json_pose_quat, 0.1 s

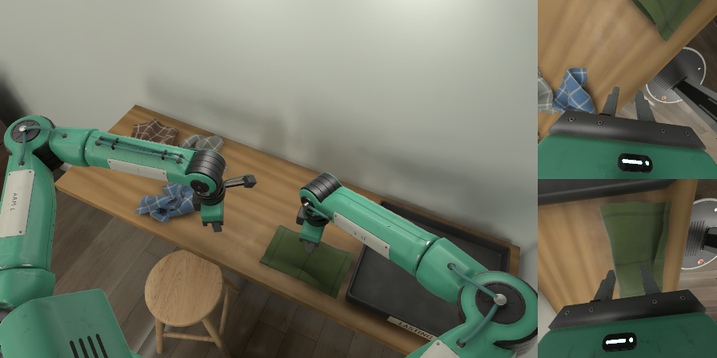R 578 -98 74, 1 -1 -100, -100 -9 -1, 45. L 500 134 109, 1 -1 -100, -86 -50 0, 30. Base. Camera 133 -191 927, 53 26 -80, 44 -90 0
{"right": {"position": [0.578, -0.098, 0.074], "rotation": [0.001, 0.737, -0.676, 0.005], "gripper": 0.045}, "left": {"position": [0.500, 0.134, 0.109], "rotation": [0.002, 0.867, -0.499, 0.004], "gripper": 0.030}, "base": [0.000, 0.000, 0.000]}

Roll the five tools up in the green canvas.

{"right": {"position": [0.578, -0.101, 0.070], "rotation": [0.001, 0.731, -0.683, 0.005], "gripper": 0.074}}
